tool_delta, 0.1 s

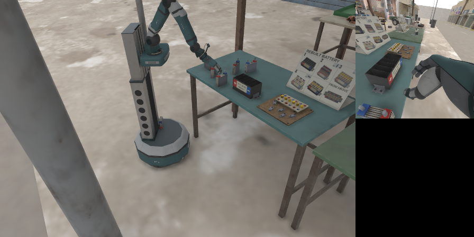R 223 888 1710, 50 84 22, 40 0 -92, 47, tips 15 16 124, 21 77 125, 4 78 126. Base. Camera 1919, -5 61 79, 100 9 0

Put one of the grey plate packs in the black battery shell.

R500500499500500500499t500500500i500500500 B500500544
